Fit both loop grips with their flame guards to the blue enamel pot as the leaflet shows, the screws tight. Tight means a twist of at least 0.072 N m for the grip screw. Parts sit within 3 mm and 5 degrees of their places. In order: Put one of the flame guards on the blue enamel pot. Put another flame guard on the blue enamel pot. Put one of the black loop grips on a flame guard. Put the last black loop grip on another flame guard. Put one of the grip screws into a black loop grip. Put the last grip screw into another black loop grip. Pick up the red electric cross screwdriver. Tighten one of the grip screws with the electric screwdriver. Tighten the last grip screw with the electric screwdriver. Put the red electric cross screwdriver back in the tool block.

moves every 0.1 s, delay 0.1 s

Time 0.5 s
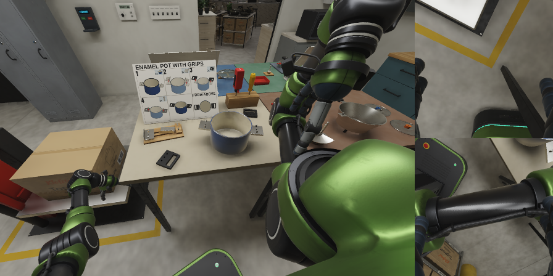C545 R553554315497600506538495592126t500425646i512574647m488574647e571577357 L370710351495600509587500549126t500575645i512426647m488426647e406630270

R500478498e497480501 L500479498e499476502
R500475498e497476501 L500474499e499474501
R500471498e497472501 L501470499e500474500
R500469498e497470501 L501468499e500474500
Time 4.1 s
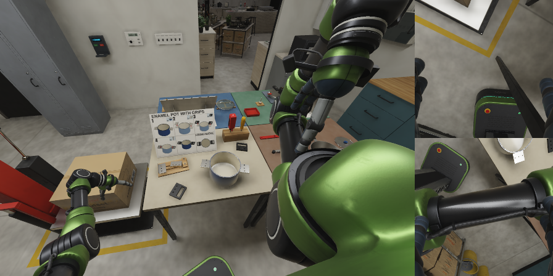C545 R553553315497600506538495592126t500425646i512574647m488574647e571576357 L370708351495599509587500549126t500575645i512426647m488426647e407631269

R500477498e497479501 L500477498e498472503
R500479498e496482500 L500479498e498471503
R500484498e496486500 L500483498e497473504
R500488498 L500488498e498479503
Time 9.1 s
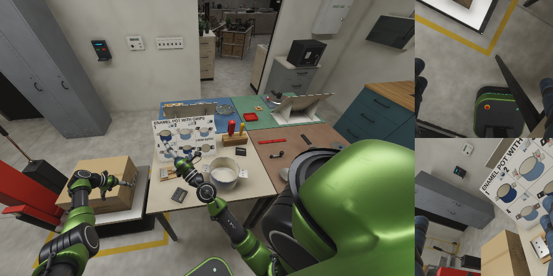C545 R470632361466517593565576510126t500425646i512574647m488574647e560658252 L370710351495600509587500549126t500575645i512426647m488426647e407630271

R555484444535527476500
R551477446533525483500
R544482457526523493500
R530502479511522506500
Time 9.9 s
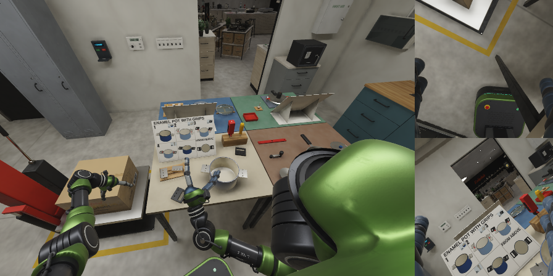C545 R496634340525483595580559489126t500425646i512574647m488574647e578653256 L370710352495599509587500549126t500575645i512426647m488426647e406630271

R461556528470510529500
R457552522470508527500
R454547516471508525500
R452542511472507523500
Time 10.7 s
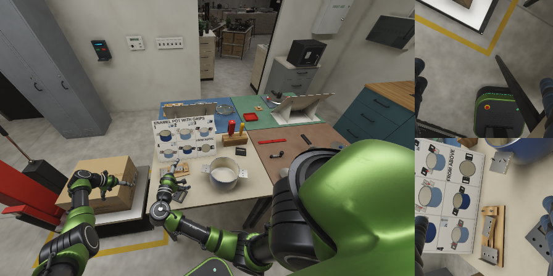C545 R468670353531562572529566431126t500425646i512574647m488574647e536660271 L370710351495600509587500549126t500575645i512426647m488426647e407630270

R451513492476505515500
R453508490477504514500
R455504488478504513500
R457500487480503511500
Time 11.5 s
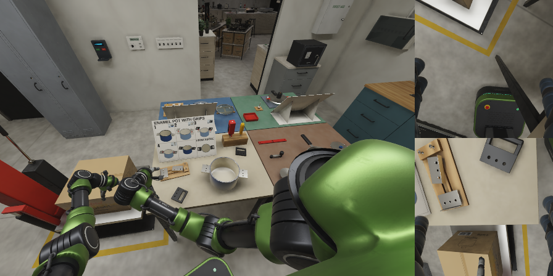C545 R435677346512596527505527404126t500425646i512574647m488574647e507652283 L371710351495600509587500549126t500575645i512426647m488426647e407630270

R474489487487501506500
R477488488488501505500
R481489489490500504500
R484490491491500504500
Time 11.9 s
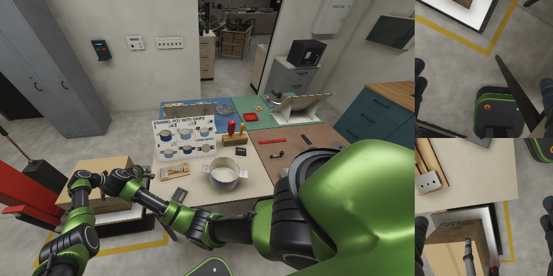C545 R424673341505599511503511401126t500425646i512574647m488574647e499647286 L371710351495600509587500549126t500575645i512426647m488426647e407630270

R487491493492500503500
R491492494494500502500
R494494495496500502500
R497496497
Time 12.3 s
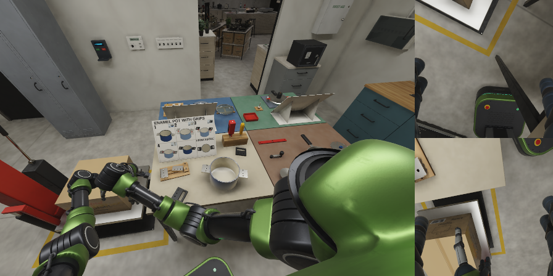C545 R419670338501600501503501400126t500425646i512574647m488574647e494644288 L371710351495600509587500549126t500575645i512426647m488426647e407630270

R499497498499500501500
hold
hold
hold
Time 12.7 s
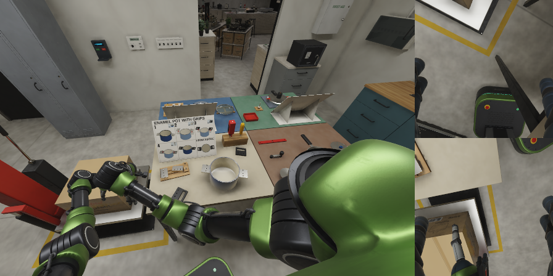C545 R418669337500600499503499400126t500425646i512574647m488574647e493643289 L371710351495600509587500549126t500575645i512426647m488426647e407630270

hold
hold
R503499499
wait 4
B503495502
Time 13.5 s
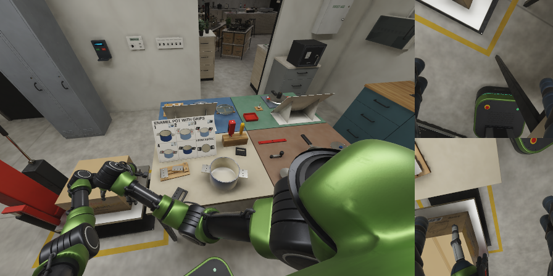C545 R418669337500600499503499400126t500425646i512574647m488574647e494643289 L371710351495600509587500549126t500575645i512426647m488426647e407630270

B508487507
B514476513
B519466518
B525457522
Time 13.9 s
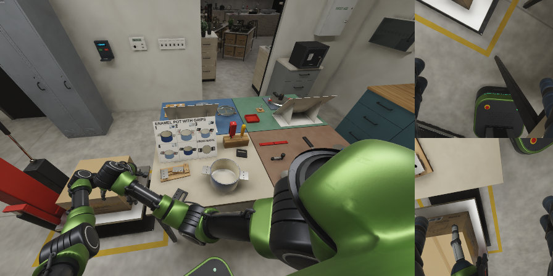C545 R419669339500600500503500400126t500425646i512574647m488574647e495643291 L371710352495599509587500549126t500575645i512426647m488426647e408630273

B530450525
B533446528
L500499499 B535443530
B535442531
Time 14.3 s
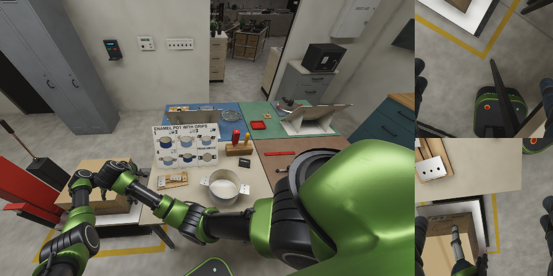C545 R418669338500600499503499400126t500425646i512574647m488574647e493643289 L371710352495600509587500549126t500575645i512426647m488426647e407630271

B535442530
B533445529
B530449526
B526456523
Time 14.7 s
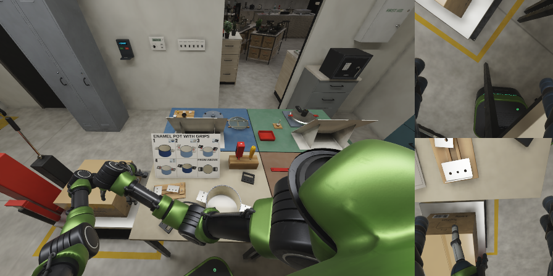C545 R418669337500600499503499400126t500425646i512574647m488574647e493643288 L370710351495600509587500549126t500575645i512426647m488426647e407630270

B521464519
B515474514
B509484508
hold
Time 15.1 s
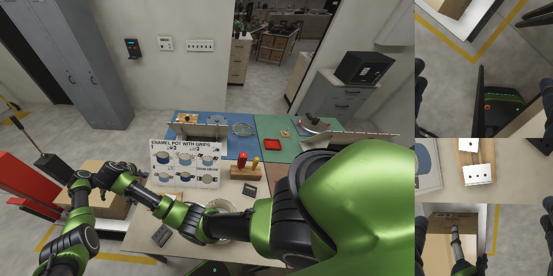C545 R418669336500600499503499400126t500425646i512574647m488574647e493643287 L370710350495600508587500549126t500575645i512426647m488426647e406630268

hold
hold
hold
hold
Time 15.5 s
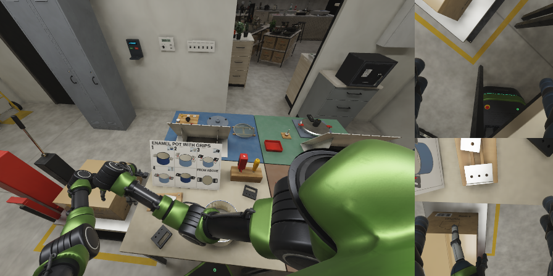C545 R418669337500600499503499400126t500425646i512574647m488574647e494643289 L371710351495599509587500549126t500575645i512426647m488426647e407630270

hold
hold
hold
hold
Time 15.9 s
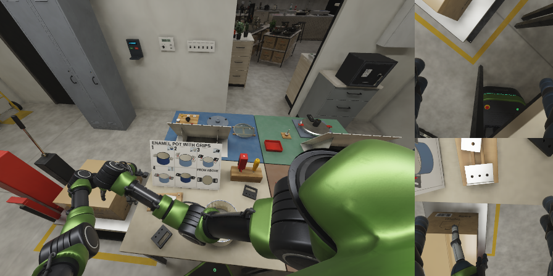C545 R418669337500600499503499400126t500425646i512574647m488574647e493643288 L370710351495600509587500549126t500575645i512426647m488426647e407630270

hold
hold
hold
R502508500t500502500i500499500m500499500 L500492494502499502500
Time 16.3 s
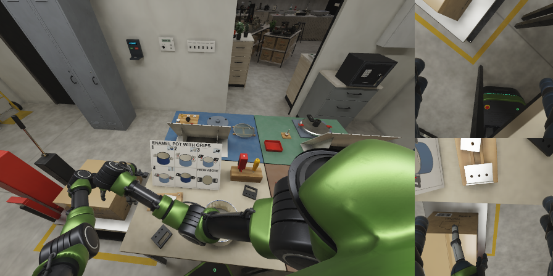C545 R418669337500600499503499400126t500425646i512574647m488574647e494643289 L371710351495600509587500549126t500575645i512426647m488426647e407630270

R502517499t500510500i500490500m500490500 L499484487505498504500
R502531498t500512500i500488500m500488500 L497473477509497507500
R502540497t500511499i500489499m500489499 L495463470512496509500
R502546497t500511499i500490499m500490499 L494456464514496510500
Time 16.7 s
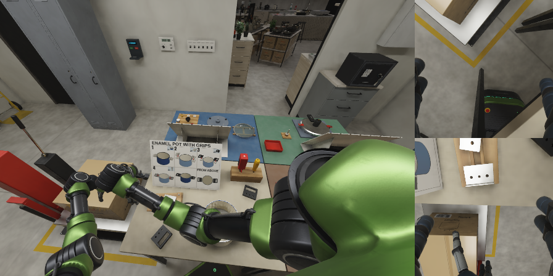C545 R418674337500600499503499400113t500434646i512565647m488565647e495644288 L369706348491599513586501551126t500575645i512426647m488426647e411638262

R502545498t500511500i500489500m500489500 L493452461515495511500
R502538499t500512500i500488500m500488500 L492451460516495512500
R502529500t500505501i500496501m500496501 L492450460516495513500
R501516500t500513500i500491500m500491500 L492450460516495513500
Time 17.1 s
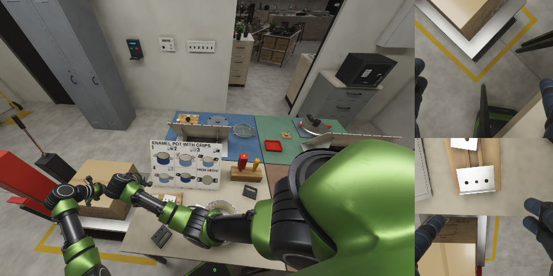C545 R418690337501600499503499400086t500448645i512551647m488551647e498646287 L366690336478593530583502556126t500575645i512426647m488426647e421651245

R501507500t500502500i500499500m500499500 L492450460516494513500
Rt500511499i500491499m500491499 L491450460516494512500
Rt500498500i500499500m500499500 L491450460516494512500
L492450460516495513500
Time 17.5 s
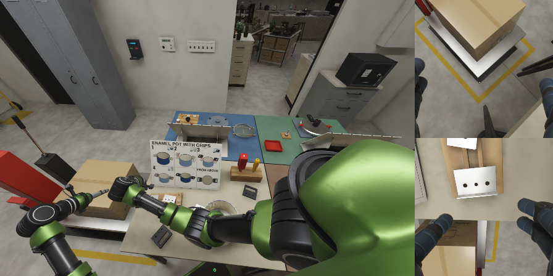C545 R418695337500600499503499400072t500456646i512545647m488545647e498647287 L362673323462581545579503561126t500575645i512426647m488426647e429657231

Rt500495500 L492451461516495513500
L492453463515495512500
Ri500501500m500501500 L493458467514495511500
L494466473512496509500
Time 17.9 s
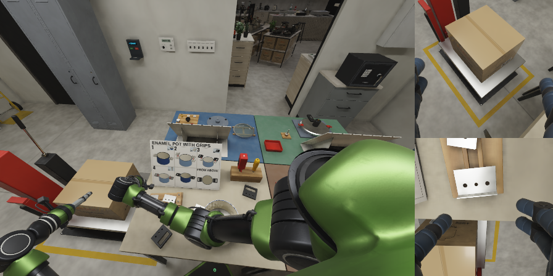C545 R418695337500600499503499400074t500454646i512545647m488545647e498647287 L359656309449565556575502566126t500575645i512426647m488426647e437660222

L496475480509497507500
L498485488
hold
hold
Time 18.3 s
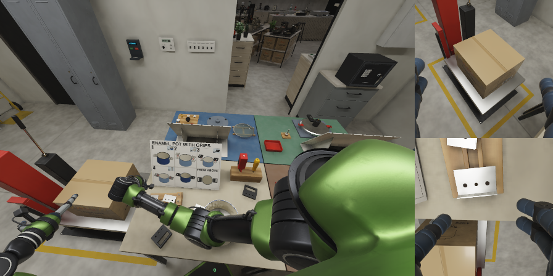C545 R418695337500600499503499400075t500453646i512545647m488545647e498647287 L356646302441553561572500569126t500575645i512426647m488426647e441660218

hold
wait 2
R502499499 L503498499
hold
L503498499
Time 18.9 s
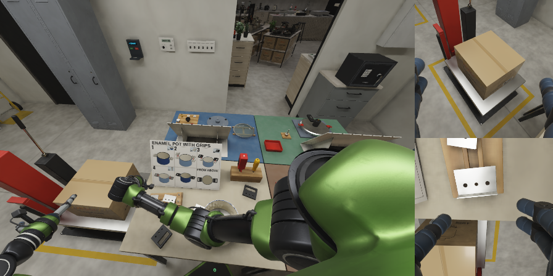C545 R418694337500600499503499400075t500453646i512545647m488545647e498647287 L356646302441553561572500570126t500575645i512426647m488426647e441660218

hold
hold
hold
R505506502
R509513504499500500500
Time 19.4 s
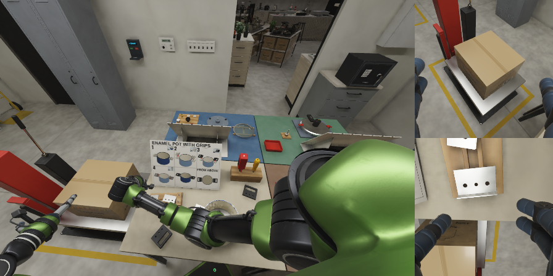C545 R418695337500600499503499400075t500453646i512545647m488545647e498647287 L357646301441553561572500570126t500575645i512426647m488426647e441660218

R514523506
R516528507 L502499500
R514533506
R511534505
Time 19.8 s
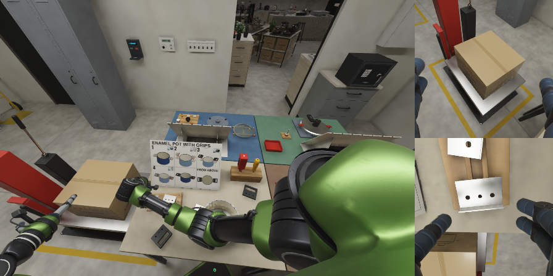C545 R422703339500600498503498400075t500453646i512545647m488545647e501648287 L357646301441553561572500570126t500575645i512426647m488426647e441660218

R507532502
R504528501
R501521500
R501515500
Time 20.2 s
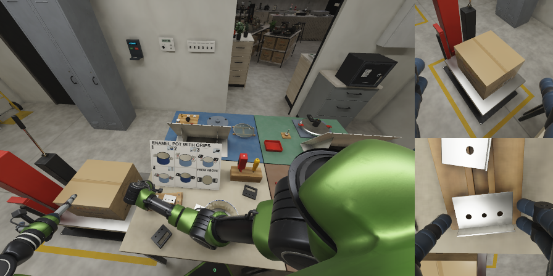C545 R424714340500600498503498400075t500453646i512545647m488545647e502649287 L357646301441553561572500570126t500575645i512426647m488426647e441660218

R501508499
hold
hold
hold
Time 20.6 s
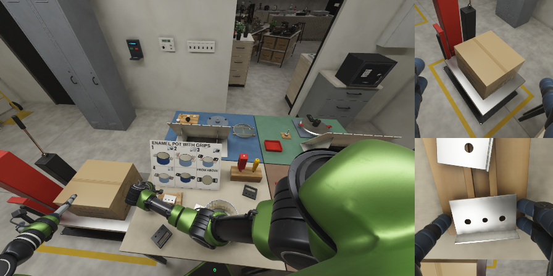C545 R423716341500600498503498400075t500453645i512545647m488545647e502649288 L356646302441553561572500570126t500575645i512426647m488426647e441660218

hold
Rt500505500i500495500m500495500
hold
Rt500505500
Rt500501500i500495500m500495500
Ri500495500m500495500
Ri500495500m500495500
Ri500495500m500495500
Rt500501500i500495500m500495500
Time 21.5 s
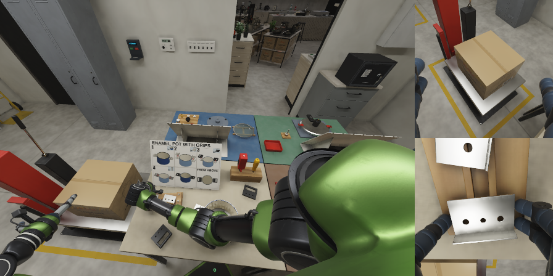C545 R423716340500600498503498400070t500454645i512542646m488542646e502648288 L356646302441553561572500570126t500575645i512426647m488426647e441660218

hold
Rt500502500i500499500m500499500
Rt500507500i500496500m500496500
Rt500511499i500492500m500492500
Rt500513499i500491500m500491500
Ri500490499m500490499
hold
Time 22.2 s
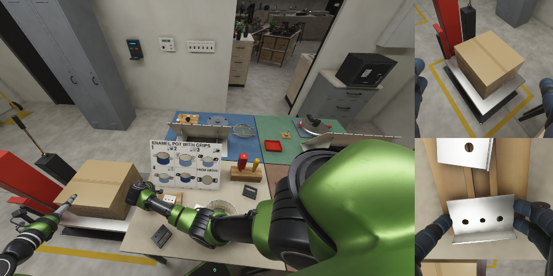C545 R423716341500600498503498400068t500455645i512541646m488541646e502648288 L356646302441553561572500570126t500575645i512426647m488426647e441660218

hold
R502494499
R502484499
R502470499
R501460499
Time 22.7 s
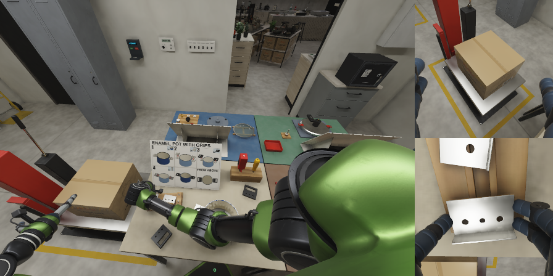C545 R424713340500600498503498400067t500456645i512540646m488540646e502649287 L357646301441553561572500570126t500575645i512426647m488426647e441660218

R501455499
R501455500
R501462500
R501471500
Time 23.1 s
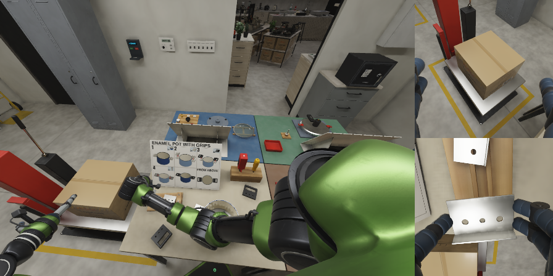C545 R423699340500600499503499400067t500456645i512540646m488540646e503649287 L357646301441553561572500570126t500575645i512426647m488426647e441660218

R502483500
hold
hold
hold
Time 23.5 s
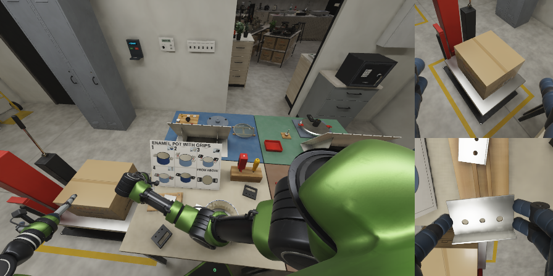C545 R424693340500600498503498400067t500456645i512540646m488540646e502649287 L357646301441553561572500570126t500575645i512426647m488426647e441660218

hold
B500500495
B500500481
R501499500 B500501465
B500501457
